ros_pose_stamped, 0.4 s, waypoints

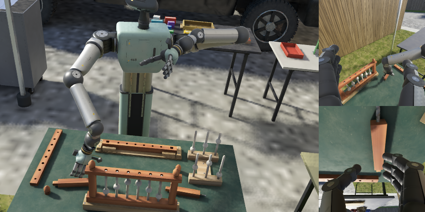R 592 -372 870, -1 -38 -93, 100 -2 0, 44, tips 0 -32 145, 23 30 147, 0 30 147, -23 30 147. L 517 2 1447, 62 -74 -24, -78 -61 -12, 126, tips 0 76 145, 23 -74 147, 0 -74 147, -23 -74 147. Base. Camera 1878 -232 2199, -80 16 -57, 14 99 9
right_pose: {position: {x: 0.5919, y: -0.3723, z: 0.8696}, orientation: {x: 0.700, y: 0.688, z: -0.137, w: 0.134}}
right_gripper: {position: 0.0443}
right_thumb: {thumb_x: 0.0000, thumb_y: -0.0319, thumb_z: 0.1449}
right_index: {index_x: 0.0230, index_y: 0.0301, index_z: 0.1466}
right_middle: {middle_x: 0.0000, middle_y: 0.0301, middle_z: 0.1469}
right_ring: {ring_x: -0.0230, ring_y: 0.0303, ring_z: 0.1469}
left_pose: {position: {x: 0.5166, y: 0.0021, z: 1.4470}, orientation: {x: 0.691, y: -0.377, z: 0.574, w: 0.225}}
left_gripper: {position: 0.1261}
left_thumb: {thumb_x: 0.0000, thumb_y: 0.0757, thumb_z: 0.1449}
left_index: {index_x: 0.0230, index_y: -0.0740, index_z: 0.1466}
left_middle: {middle_x: 0.0000, middle_y: -0.0740, middle_z: 0.1466}
left_ring: {ring_x: -0.0230, ring_y: -0.0740, ring_z: 0.1466}
base: {forward: 0.0000, left: 0.0000, turn_left: 0.000}

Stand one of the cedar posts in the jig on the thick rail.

right_pose: {position: {x: 0.6039, y: -0.3572, z: 0.8480}, orientation: {x: 0.689, y: 0.695, z: -0.161, w: 0.131}}
right_gripper: {position: 0.0438}
right_thumb: {thumb_x: 0.0000, thumb_y: -0.0316, thumb_z: 0.1456}
right_index: {index_x: 0.0230, index_y: 0.0305, index_z: 0.1472}
right_middle: {middle_x: 0.0000, middle_y: 0.0293, middle_z: 0.1469}
right_ring: {ring_x: -0.0230, ring_y: 0.0294, ring_z: 0.1469}
left_pose: {position: {x: 0.5171, y: 0.0029, z: 1.4466}, orientation: {x: 0.692, y: -0.377, z: 0.574, w: 0.225}}
base: {forward: -0.0001, left: 0.0000, turn_left: 0.000}
